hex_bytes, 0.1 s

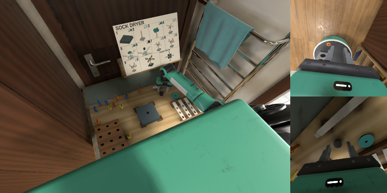R 132 775 563, -3 100 -1, 100 3 -7, 53. L -351 932 -273, 0 100 0, -42 0 91, 30. Base. Head -23 57. Camera 1636, 0 84 55, 100 0 0

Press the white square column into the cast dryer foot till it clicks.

87B8597BB8537B798F792800800800800800800BA3800800800800800
